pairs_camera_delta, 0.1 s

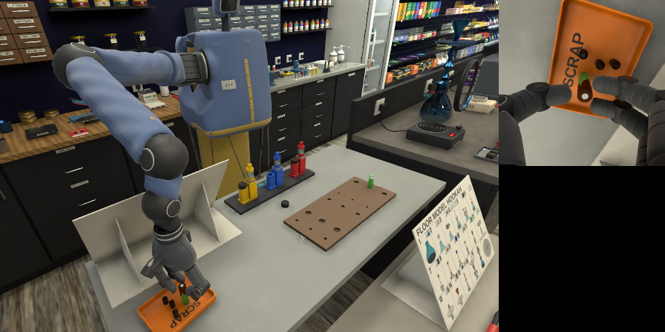R -162 305 678, 5 88 48, -85 -21 48, 22, tips 0 -23 159, 15 21 160, -15 22 160. Base. Camera 640, -5 -88 -48

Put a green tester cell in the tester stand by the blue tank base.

position x=+0 y=+0 z=+0 grip=+2 thumb thumb_x=+0 thumb_y=+0 thumb_z=+0 index index_x=+0 index_y=+2 index_z=+0 middle middle_x=+0 middle_y=+1 middle_z=+0 | base forward=+0 left=+0 turn_left=+0.0
